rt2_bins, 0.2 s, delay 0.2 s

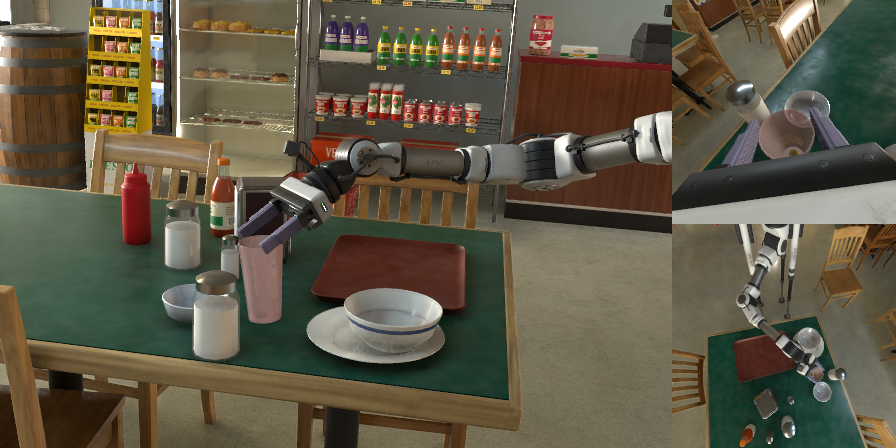R 952 65 835, 64 56 -53, 66 -75 0, 69. Camera 636 1314 1258, 14 -95 -29, -99 -16 5

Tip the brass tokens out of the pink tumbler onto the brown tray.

0 124 126 116 128 128 128 55
